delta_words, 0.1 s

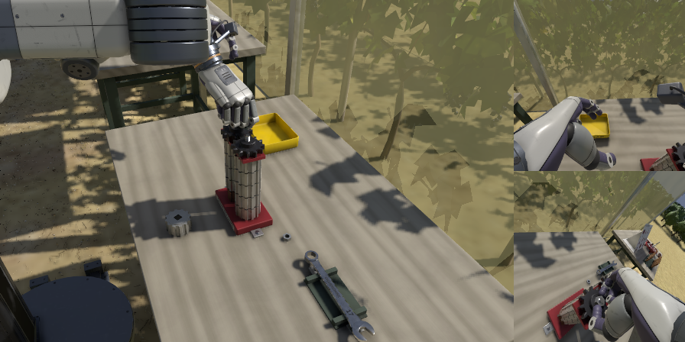R -38 461 757, 0 100 1, 78 1 -63, 8, tips 18 30 107, 18 63 108, 7 43 74, -10 40 65, -21 39 59. L -89 388 961, 35 82 -45, -78 0 -62, 72, tips 15 -3 124, 24 -90 125, 6 -90 125, -10 -40 66, -21 -39 60. Base. Camera 677, 1 61 79, 100 -1 0

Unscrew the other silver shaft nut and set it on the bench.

R left 1 up 1 cw 17 close 2t500503500i500500499m500500501r500500501l500500501 L right 1 up 2 tipaway 0 open 1t500500500i500500500m500501500r500500499l500500500
